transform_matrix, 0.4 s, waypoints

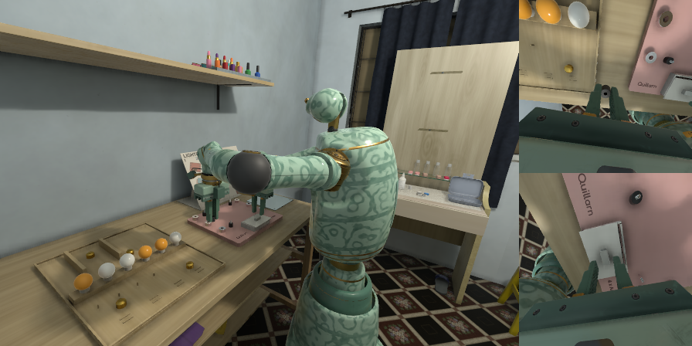R 369 81 85, 1 -1 -100, 96 -28 1, 28. L 451 314 141, 0 -1 -100, -34 -94 1, 16. Base. Camera 67 972 500, 31 -91 -26, -94 -34 5
right matrix: 0.277 0.961 0.009 0.369 0.961 -0.277 -0.007 0.081 -0.004 0.011 -1.000 0.085; gripper: 0.028
left matrix: 0.939 -0.344 -0.004 0.451 -0.344 -0.939 -0.006 0.314 -0.002 0.007 -1.000 0.141; gripper: 0.016
base: 0.000 0.000 0.000

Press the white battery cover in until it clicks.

right matrix: 0.287 0.958 0.010 0.369 0.958 -0.287 -0.007 0.081 -0.004 0.012 -1.000 0.059
left matrix: 0.938 -0.347 -0.004 0.451 -0.347 -0.938 -0.005 0.314 -0.002 0.006 -1.000 0.141; gripper: 0.009
